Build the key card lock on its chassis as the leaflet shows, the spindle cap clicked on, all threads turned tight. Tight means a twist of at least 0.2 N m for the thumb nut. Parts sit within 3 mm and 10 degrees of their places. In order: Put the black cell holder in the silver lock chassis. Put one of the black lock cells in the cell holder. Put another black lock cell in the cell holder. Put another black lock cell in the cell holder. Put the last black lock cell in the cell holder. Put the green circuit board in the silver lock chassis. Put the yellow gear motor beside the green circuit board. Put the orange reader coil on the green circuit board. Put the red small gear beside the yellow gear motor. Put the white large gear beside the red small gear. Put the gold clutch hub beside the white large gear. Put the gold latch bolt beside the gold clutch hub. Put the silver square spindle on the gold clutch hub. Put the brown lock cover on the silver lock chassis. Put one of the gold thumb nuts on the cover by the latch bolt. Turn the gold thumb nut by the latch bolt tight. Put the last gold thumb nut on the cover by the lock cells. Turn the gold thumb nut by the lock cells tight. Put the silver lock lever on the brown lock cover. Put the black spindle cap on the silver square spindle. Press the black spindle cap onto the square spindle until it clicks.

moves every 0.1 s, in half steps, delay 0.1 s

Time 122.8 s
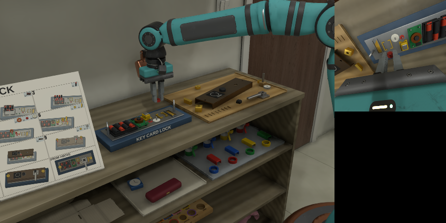C526 R484624531500600500414501448016

R477530466
R490530486498496499500
R496526495
R502520501
R503512500
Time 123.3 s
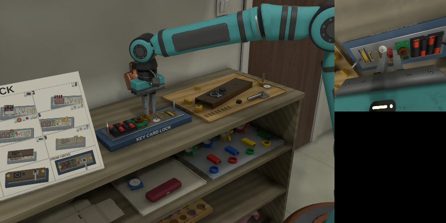C526 R478631522501600500419501441016

R504506501
hold
hold
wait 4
R505498504
hold
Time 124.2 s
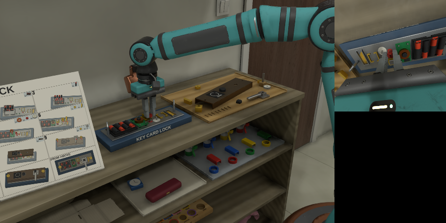C526 R478634523501600500419500441016

hold
hold
R503498500
R503500500
R503502500
R503504500
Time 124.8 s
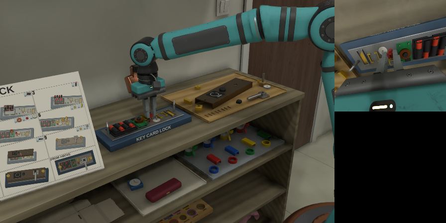C526 R479634523501600500419500441016

R503504500
R503504500
R502506501
R502510501
R502512501
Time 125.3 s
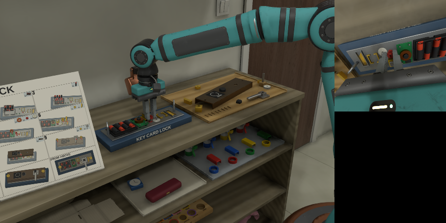C526 R479636523501600500419500441016

R504512501
R504510501
R503506500
R502502501
hold
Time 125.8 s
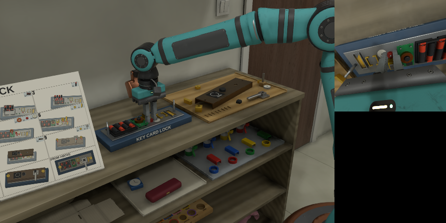C526 R479639523501600500419500441016

hold
R502500501502500501510
R502500501502500501504
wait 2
R503492500
R503482500
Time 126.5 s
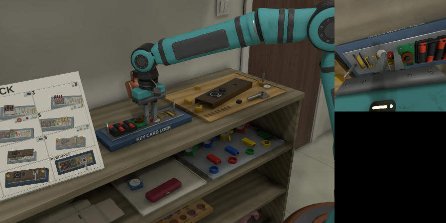C526 R479639523500600500419500441019

R504462501
R504440501
R511428505
R521432513
R543448529500502500516
